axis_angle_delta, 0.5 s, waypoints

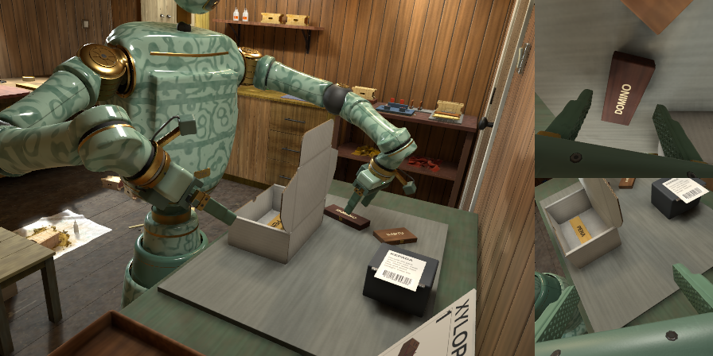R 508 -286 225, 11 75 -65, 99 -13 1, 110. L 530 233 69, -37 3 -93, -8 -100 0, 72. Base. Camera 973 -686 519, -60 71 -37, 75 66 7

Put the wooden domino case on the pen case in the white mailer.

right position: 0.0 0.0 0.0; rotation: -0.83 -0.47 0.29 0.2
left position: 0.1 0.0 -4.0; rotation: 0.08 -0.06 -0.99 0.5; gripper: 6.4
base: 0.0 0.0 0.0
